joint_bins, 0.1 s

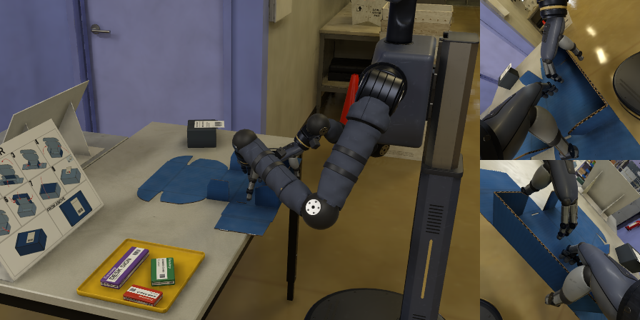R joints 3 12 -49 125 -10 -86 33, 367 0 775, 2 1 -100, 95 30 2, 78, tips 14 0 125, 21 94 125, 4 92 124, -12 94 121, -27 94 107. L joints 17 31 -25 112 64 -84 -48, 425 127 797, 5 0 -100, -9 100 0, 96, tips 15 18 119, 21 -113 120, 4 -114 121, -13 -115 117, -29 -112 97. Torso joints 665. Base. Camera -48 1661 1572, 30 -87 -39, -95 -32 1

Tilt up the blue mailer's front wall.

128 128 128 127 128 128 128 213 128 128 128 128 128 128 128 128 128 128 128 128 128 128 128 133 128 131 120 137 120 125 255 128 124 130 128 132 130 128 133 130 128 133 130 128 134 132 128 128 128 128
